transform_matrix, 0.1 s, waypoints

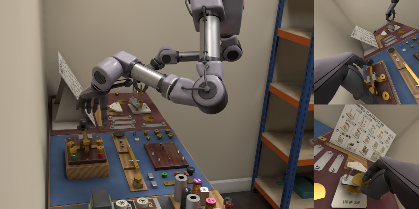R 349 -354 112, 5 3 -100, 99 9 6, 12, tips 14 33 124, 22 60 125, 5 59 125, -12 43 56, -28 40 51. L 369 289 210, 3 -4 -100, -64 77 -5, 96, tips 15 12 123, 26 -105 124, 5 -106 125, -16 -106 122, -40 -102 103. Base. Camera -25 1492 721, 14 -93 -34, -98 -17 5
right matrix: -0.092 0.994 0.053 0.349 0.995 0.090 0.033 -0.354 0.028 0.056 -0.998 0.112; gripper: 0.012; thumb: 0.014 0.033 0.124; index: 0.022 0.060 0.125; middle: 0.005 0.059 0.125; ring: -0.012 0.043 0.056; little: -0.028 0.040 0.051
left matrix: -0.768 -0.639 0.033 0.369 -0.640 0.767 -0.041 0.289 0.001 -0.053 -0.999 0.210; gripper: 0.096; thumb: 0.015 0.012 0.123; index: 0.026 -0.105 0.124; middle: 0.005 -0.106 0.125; ring: -0.016 -0.106 0.122; little: -0.040 -0.102 0.103
base: 0.000 0.000 0.000

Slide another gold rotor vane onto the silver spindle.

right matrix: -0.093 0.994 0.053 0.349 0.995 0.092 0.033 -0.354 0.028 0.056 -0.998 0.112; gripper: 0.001; thumb: 0.017 0.052 0.118; index: 0.021 0.049 0.121; middle: 0.005 0.050 0.121; ring: -0.012 0.042 0.056; little: -0.027 0.040 0.051
left matrix: -0.762 -0.647 0.033 0.369 -0.647 0.761 -0.040 0.289 0.001 -0.052 -0.999 0.210
